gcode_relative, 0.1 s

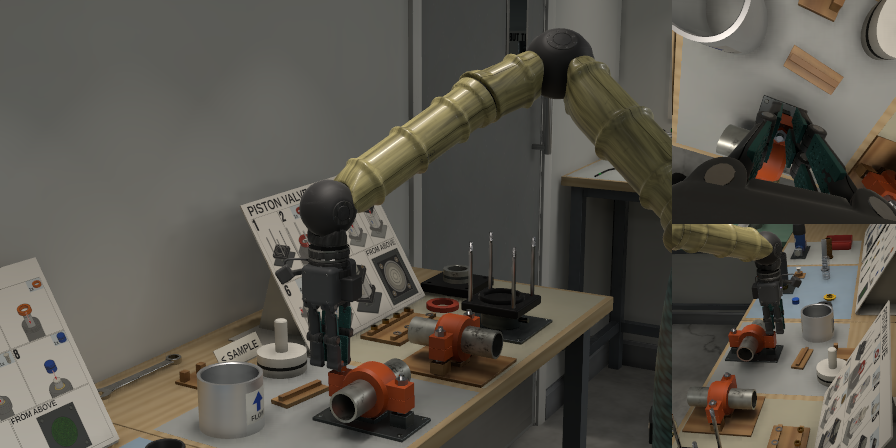R 688 -189 97, 1 1 -100, -19 -98 -1, 16. Camera 169 1319 683, 31 -92 -23, -95 -31 -2

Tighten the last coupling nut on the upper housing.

G91 G1 X-2.0 Y-3.5 Z-0.1 A-0.2 B0.0 C-11.9 S0.0
